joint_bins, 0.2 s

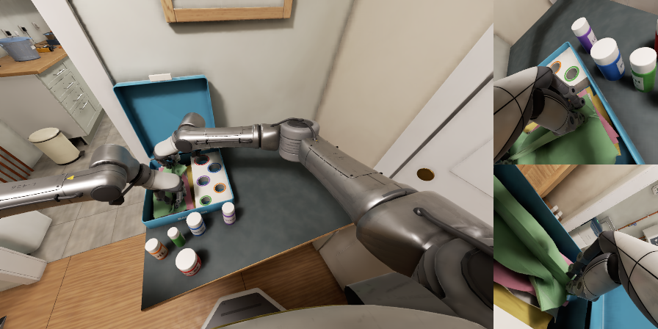R joints 76 18 -73 81 77 -40 -27, 670 202 63, 31 14 -94, -14 98 10, 0, tips 17 39 135, 26 54 136, 7 54 136, -11 51 132. L joints 60 71 -72 134 78 -50 -6, 486 172 51, 1 12 -99, -14 98 12, 0, tips 18 -45 133, 30 -54 135, 7 -55 135, -12 -53 132. Torso joints 710. Base. Head -12 46. Camera 135 -14 560, 68 -14 -72, -20 -98 0

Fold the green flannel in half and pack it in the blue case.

129 128 125 131 121 126 135 0 128 128 128 128 128 128 128 128 128 128 128 128 128 128 128 128 128 128 128 0 128 128 128 128 128 128 128 128 128 128 128 128 128 128 128 128 128 128
